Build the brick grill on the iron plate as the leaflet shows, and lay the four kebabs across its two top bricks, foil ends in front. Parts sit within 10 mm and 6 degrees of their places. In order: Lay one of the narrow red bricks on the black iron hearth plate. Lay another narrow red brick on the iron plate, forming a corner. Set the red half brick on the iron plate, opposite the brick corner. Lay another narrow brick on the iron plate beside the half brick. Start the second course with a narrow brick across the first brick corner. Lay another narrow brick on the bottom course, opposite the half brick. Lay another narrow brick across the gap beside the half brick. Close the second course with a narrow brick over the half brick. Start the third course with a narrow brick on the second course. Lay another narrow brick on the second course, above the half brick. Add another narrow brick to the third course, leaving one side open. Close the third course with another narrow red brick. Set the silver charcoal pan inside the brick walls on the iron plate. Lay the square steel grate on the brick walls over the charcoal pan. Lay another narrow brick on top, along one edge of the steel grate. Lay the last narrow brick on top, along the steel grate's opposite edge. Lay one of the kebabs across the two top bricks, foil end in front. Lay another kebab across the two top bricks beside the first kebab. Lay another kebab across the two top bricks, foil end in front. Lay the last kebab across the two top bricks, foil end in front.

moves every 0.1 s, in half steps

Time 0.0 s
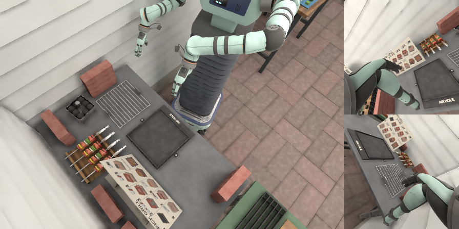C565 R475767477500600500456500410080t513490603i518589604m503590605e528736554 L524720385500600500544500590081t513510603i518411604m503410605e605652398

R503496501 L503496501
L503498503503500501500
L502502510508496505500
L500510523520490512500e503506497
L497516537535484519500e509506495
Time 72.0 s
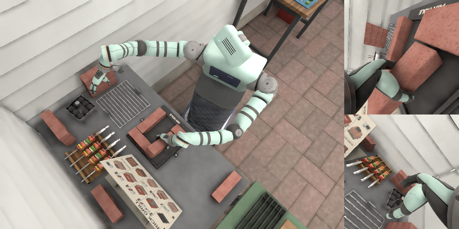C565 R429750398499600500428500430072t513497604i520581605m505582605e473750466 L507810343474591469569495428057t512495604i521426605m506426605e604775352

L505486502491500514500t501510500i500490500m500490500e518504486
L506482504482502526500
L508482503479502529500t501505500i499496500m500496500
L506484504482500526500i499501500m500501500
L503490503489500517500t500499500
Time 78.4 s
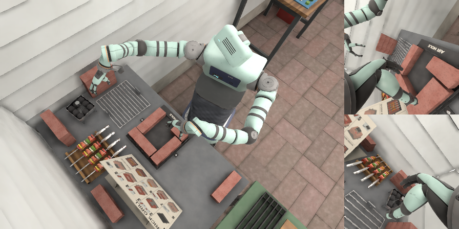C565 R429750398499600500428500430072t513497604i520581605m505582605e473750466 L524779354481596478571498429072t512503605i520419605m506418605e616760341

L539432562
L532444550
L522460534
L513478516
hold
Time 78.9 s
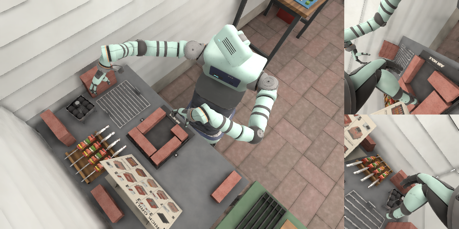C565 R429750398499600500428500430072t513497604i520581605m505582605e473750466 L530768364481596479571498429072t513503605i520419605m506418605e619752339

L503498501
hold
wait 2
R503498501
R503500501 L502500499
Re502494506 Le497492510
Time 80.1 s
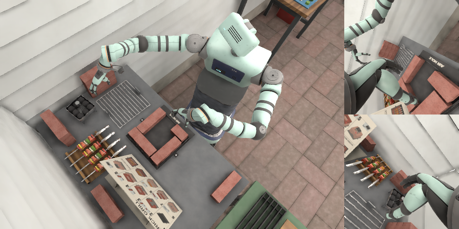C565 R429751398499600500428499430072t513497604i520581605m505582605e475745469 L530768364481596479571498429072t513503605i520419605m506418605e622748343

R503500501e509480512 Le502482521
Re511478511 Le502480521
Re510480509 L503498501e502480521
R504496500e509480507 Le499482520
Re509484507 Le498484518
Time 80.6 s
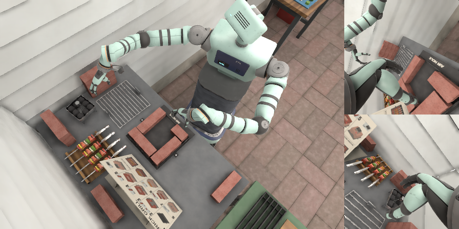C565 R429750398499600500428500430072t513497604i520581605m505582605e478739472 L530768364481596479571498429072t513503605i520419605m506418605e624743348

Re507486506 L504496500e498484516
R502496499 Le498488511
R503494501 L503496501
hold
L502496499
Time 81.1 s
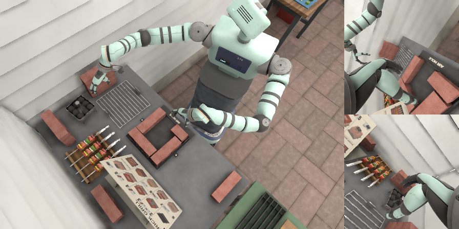C565 R429751399499600500428500430072t513497604i520581605m505582605e479737472 L530769364481596479571498429072t513503605i520419605m506418605e624741350

hold
hold
R504494500
Re503512492
Re508532476
Re512544463
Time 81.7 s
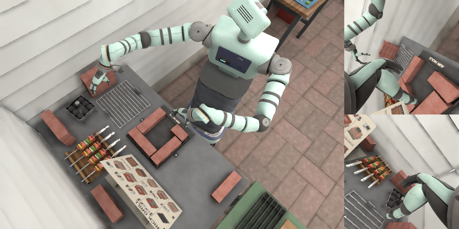C565 R429750398499600500429499430072t513497604i520581605m505582605e480740470 L530768364481596479571498429072t513503605i520419605m506418605e624741350

Re514544458
Re518540452
Re521534449
hold
Re504506488
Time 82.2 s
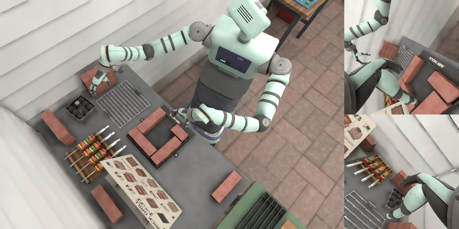C565 R429751398500600500428500430072t513497604i520581605m505582605e485750459 L530768364481596479571498429072t513503605i520419605m506418605e624741350

hold
hold
hold
R499500513498512501500
R493506526494526500500
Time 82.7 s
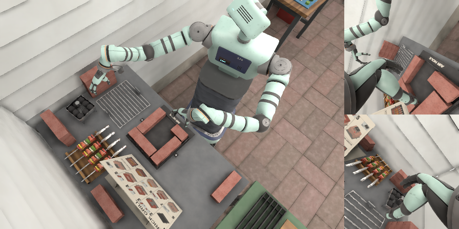C565 R428751399499600500426499433072t513497604i520581605m505582605e485751459 L530768364481596479571498429072t513503605i520419605m506418605e624741350

R487510539492538501500
R485514549489546500500
R482516552487550501500
R482516552487552501500
R484518553489552500500
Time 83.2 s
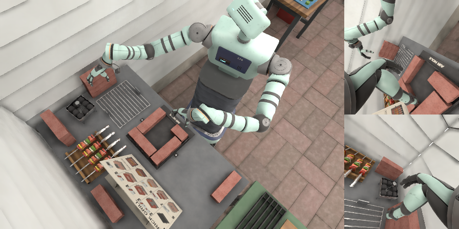C565 R423756412497599489405494471072t513497604i520581605m505582605e486758467 L530768364481596479571498429072t513503605i520419605m506418605e624741350

R484518553490552502500
R483516551490552502500
R483518551489552500500
R482518552489552500500
R483518550489552500500
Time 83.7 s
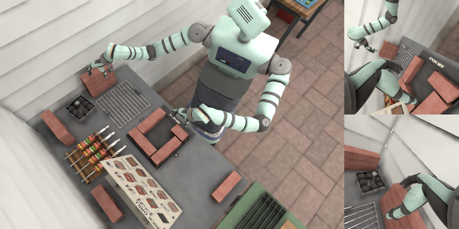C565 R417761426490598481402494521072t513497604i520581605m505582605e488764470 L530768364481596479571498429072t513503605i520419605m506418605e624741350

R483518550489552500500
R483516551490552502500
R485518549490552502500
R485516544491548499500
R490512534494536500500
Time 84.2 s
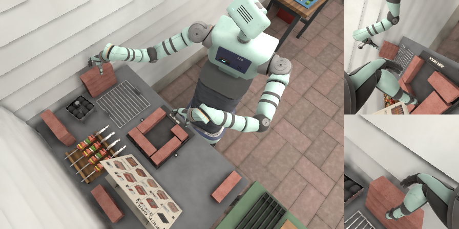C565 R411767440480596478424499565072t513497604i520581605m505582605e490767468 L530768364481596479571498429072t513503605i520419605m506418605e624741350

R493506522496524501500
R498500511
R503498503500502500500
hold
R502496499
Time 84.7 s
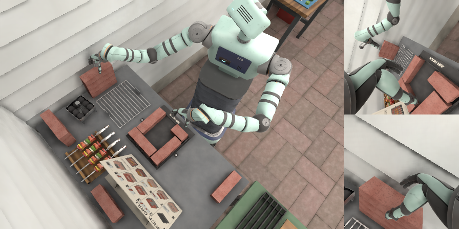C565 R410768443477595479431500573072t513497604i520581605m505582605e490767467 L530768364481596479571498429072t513503605i520419605m506418605e624741350

hold
R502498499
R502510499
R501524502e499506520
R499532503499500498500e500508523
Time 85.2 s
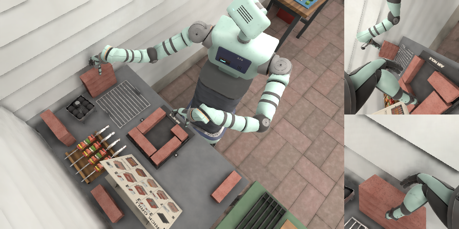C565 R409772443477595479431500573072t513497604i520581605m505582605e490768469 L530768364481596479571498429072t513503605i520419605m506418605e624741350

R499534503t500505500i500496500m500497500e503510520
R503536501t500511500i500491500m500491500e506512517
R504532500t499514500i500487500m500488500
R504518500t499514500i500487500m500488500
Rt500506500i499500500m500496500
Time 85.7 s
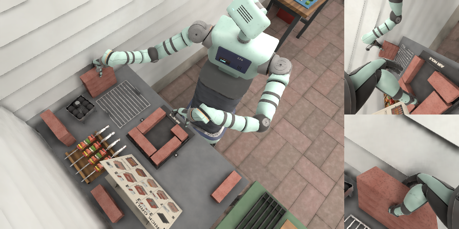C565 R409780444478595479431500573053t513506604i521572605m505572605e492771472 L530768364481596479571498429072t513503605i520419605m506418605e624741350

Rt500509500i499497500
Rt501524497i499490500m500491499
Rt502537491i499481498m499484496
Rt503539489i498479497m499481495
Rt503539489i498478497m499480495
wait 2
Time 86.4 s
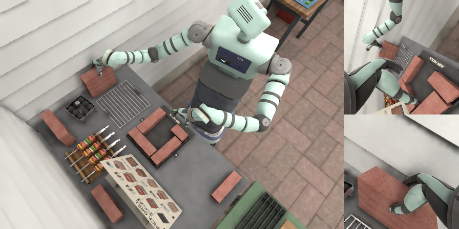C565 R409780443478595479431500573050t513509605i520572605m505572605e492771472 L530768364481596479571498429072t513503605i520419605m506418605e624741350

Rt503539488
R502494499 L502494499
R503474497 L502476499
R508454493 L502452499
R524452480 L504426500
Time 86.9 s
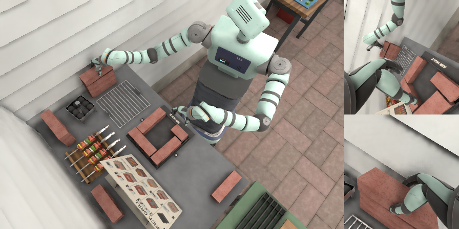C565 R409776442478595479431501573050t512509605i520572605m505572605e492770470 L529761364482596479571498429072t513503605i520419605m506418605e624738350

R546460463 L509408501
R563482446 L509402501
R571504434501500502500e532530462 L506400500
R573516429e538532464 L504400500
R573518429 L503402501
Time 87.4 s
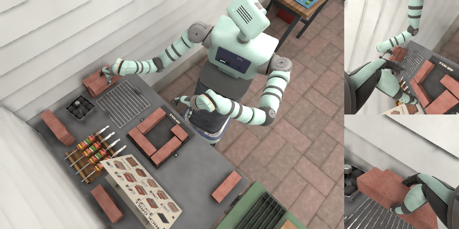C565 R426777426477595479431500573050t511509605i520572605m505572605e499777458 L530734364482596479571498429072t513503605i520419605m506418605e621721350

R575518428 L503404501
R575518428 L505408502
R576516430e544518464 L507428502
R576516430 L507452502
R573518429 L504474500
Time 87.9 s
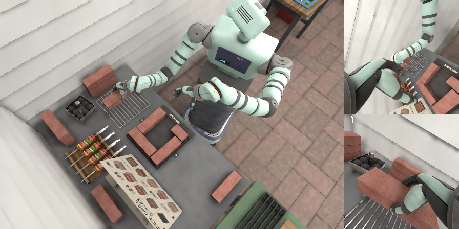C565 R446785406477595479431500573050t511509605i520572605m505572605e513783446 L530716364482596479571498429072t513503605i520419605m506418605e618707354

R573518429 L504490500
R573516429
R574516431e540500470
R574516431t506539488
R572516431
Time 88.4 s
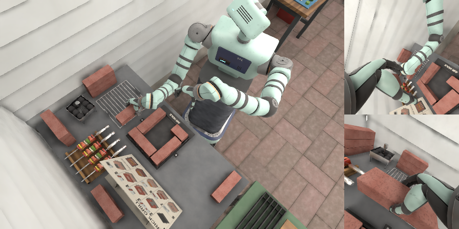C565 R466792386477595479432500573050t512509605i520572605m505572605e527784435 L530715364481596479571498429072t513503605i520419605m506418605e618706354

R572516431
R569514435
R555508449
R538504466e508492488
R520496486e499498498
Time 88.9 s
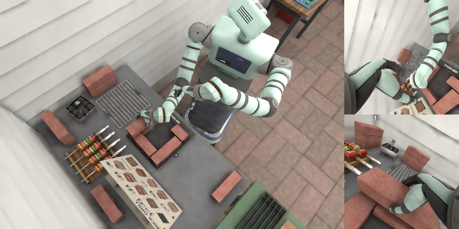C565 R480797372477595479431499573050t513509605i520572605m505572605e536781427 L530716364481596479571498429072t513503605i520419605m506418605e617706355

R508492499500498500500e498500501
Re497500503
hold
hold
hold
R503490501
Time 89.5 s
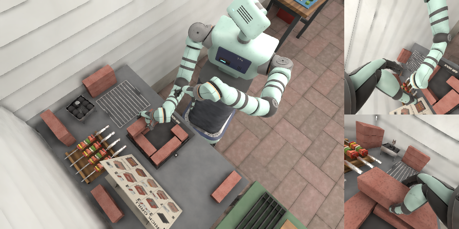C565 R480797372478595479431500572050t513509605i520572605m505572605e536781428 L530716364481596479571498429072t513503605i520419605m506418605e617706355

R504490499 L507498502
hold
hold
hold
R506500504496500501500
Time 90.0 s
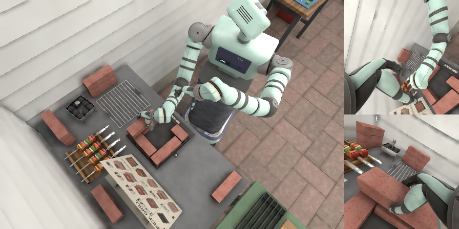C565 R480797371478595479431500572050t513509605i520572605m505572605e536780427 L530716364481596479571498429072t513503605i520419605m506418605e618707354

R508510503494500500500
R507512502
R504508500
R503500501
hold
hold
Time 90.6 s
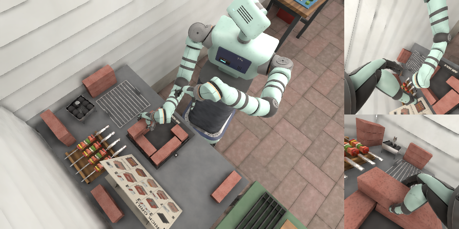C565 R480802371478595477431501572050t513509605i520572605m505572605e536782429 L530716364481596479571498429072t513503605i520419605m506418605e618707354

hold
R503498501t502521497i499489500m500490499
R503496501t500501500i500500501m500499500
R503494501t500499500i500501500m500501500
R501492502t500499500i500502500m500502500
R503490501t500499500m500502500
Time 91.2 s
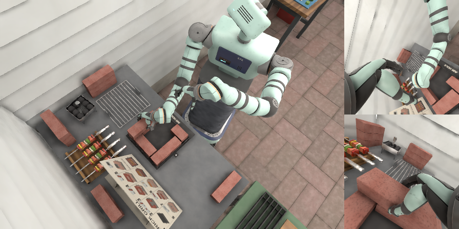C565 R480801371478595477431501572056t513505605i520574606m505574605e536782429 L530716364481596479571498429072t513503605i520419605m506418605e618707354

R503486501t500499500i500503500m500503500
R503468501t500491499i500508500m500508500
R501446504t500487499i500509500m500511500
R494434513499500503500t500490499i500508499m501508500
R484438530t500497500i500502500m501502500
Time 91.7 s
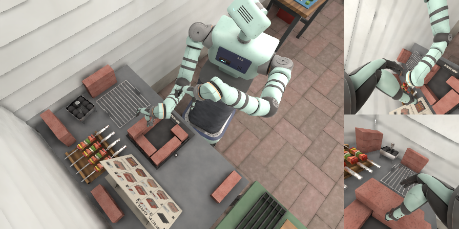C565 R479789373477594476431502572077t512494604i520584605m505584605e537780427 L530716364481596479571498429072t513503605i520419605m506418605e618707354

R465456554498500505500i500499500m500498500
R450478577496500506500t500503501i500498500e463530549
R445490586496500506500
R443490586496500506500m500499500
R444490588496500506500
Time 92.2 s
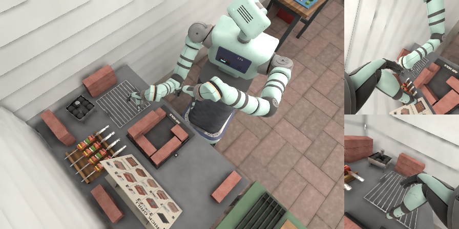C565 R464784395473592472430502572072t512497605i520582605m505582605e529787438 L530716364481596479571498429072t513503605i520419605m506418605e618707354

R444490588497502508500e456522569
R444490588497502508500e453518572
R443490586496500506500e457514572
R443490586494500507500e460508573
R445490586494500507500e463504576
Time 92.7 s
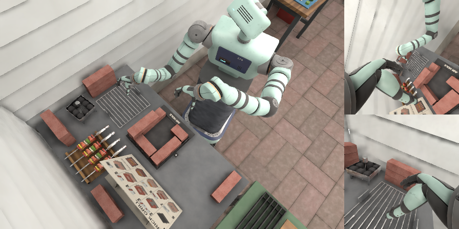C565 R447782419467589467430501572072t512497605i520582605m505582605e518791457 L530716364481596479571498429072t513503605i520419605m506418605e618707354

R446490587496502506500e464500578
R444490588496502506500e465496582
R443490586496500506500e469492585
R443490586495500508500e473488585 L502498499
R445492586495500508500e477486584
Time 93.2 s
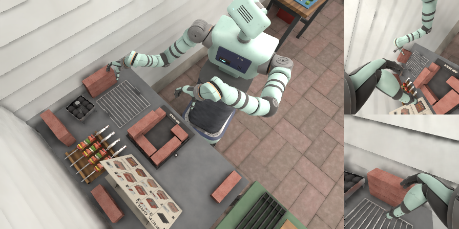C565 R431780443462585463430500572072t512497605i520582605m505582605e509790478 L530716364481596479571498429072t513503605i520419605m506418605e618707354

R448494582496500506500e482482580
R461496565498502505500e486484563
R474496544497502503500
R487498522
R498496505501500502500
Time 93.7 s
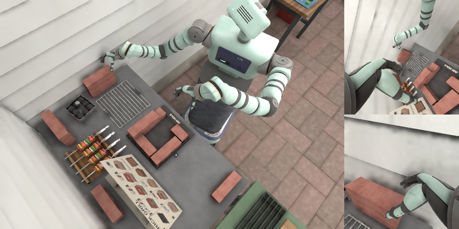C565 R422780456460583461431500572072t512497605i520582605m505582605e506787492 L530716364481596479571498429072t513503605i520419605m506418605e618707354

hold
hold
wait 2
R501498497
R501500497
hold
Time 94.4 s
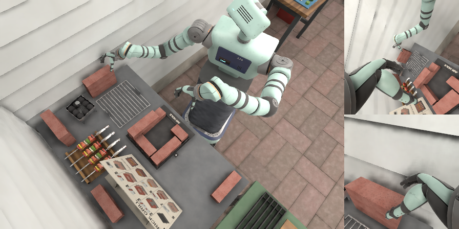C565 R422780456459583461431500572072t512497605i520582605m505582605e506787492 L530716364481596479571498429072t513503605i520419605m506418605e618707354

R504498499
hold
hold
R504512500
R505528502499502498500
R504534500
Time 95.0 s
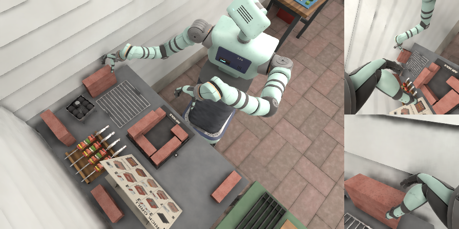C565 R422785456459583461431500573072t512497605i520582605m505582605e507788493 L530716364481596479571498429072t513503605i520419605m506418605e618707354

R503534501500500500500t500501500i500497500m500497500
R502534499t500507500i500492500m500492500
R502530499t500510500i500488500m500488500e508500521
R502518499t500510500i500488500m500488500
Rt500509499i500501500m500499500
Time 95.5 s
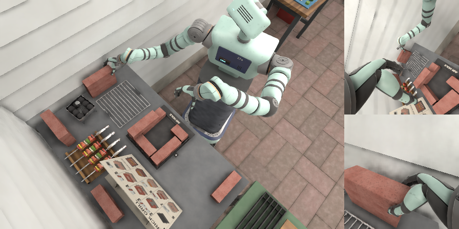C565 R422792456459583461431500573054t513505605i520572605m505572606e510789496 L530715364481596479571498429072t513503605i520419605m506418605e618707354

R504498499t500502500i501500500m500500499
Rt500512500i500494500m500494499
Rt501525497i499483499m500484497
Rt503536491i498479497m500479495
Rt503536491m500481495
Rt503538490i498479497m499480495
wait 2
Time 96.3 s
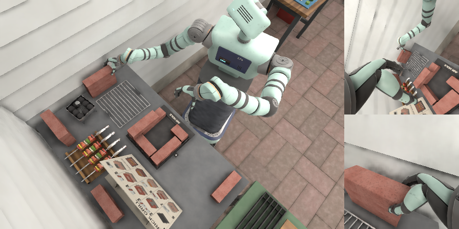C565 R423792456459583461431500573050t513507605i520571605m505571605e510789496 L530716364481596479571498429072t513503605i520419605m506418605e618707354

R515496511
R526496522
R533496530
R539496534
R539496534
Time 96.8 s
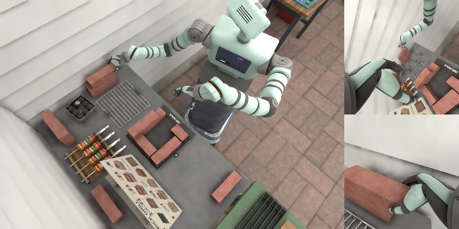C565 R428792462459583461431500573050t513507605i520571606m505571605e516792501 L530716364481596479571498429072t513503605i520419605m506418605e618707354

R536496531e527506530
R532496526e522502530
R528496521t501529494i499484498m500485497
R517494515t500510500i500495500m500495500
Rt500499500i500501500m500501500
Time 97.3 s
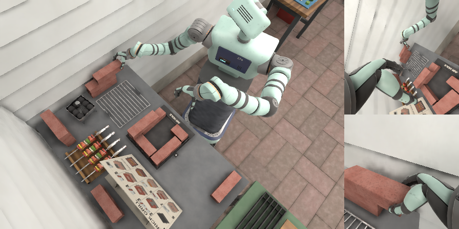C565 R435792468459583461431500573051t513507605i520571606m505571605e522793507 L530716364481596479571498429072t513503605i520419605m506418605e618707354

R504492499t500499500m500501500
Rt501499500i500502500m500502500
R501494497t501499500i500502500m500502500
R499494496t501494500i500506500m500506500
R485496484t500489499i500511500m500510500
